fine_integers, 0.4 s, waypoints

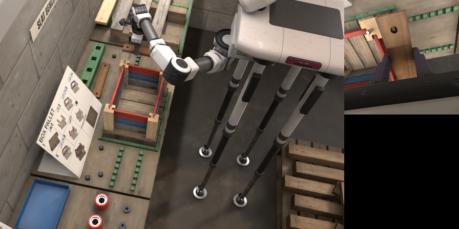R 649 -17 274, 0 0 -100, 1 -100 0, 43. Base. Camera 413 1268 1583, 0 -59 -81, -98 -17 12
64865,-1669,27384,-31393,-108,57,4318,0,0,0

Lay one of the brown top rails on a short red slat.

64880,-220,27265,-31401,-146,67,3343,-2,-48,-1
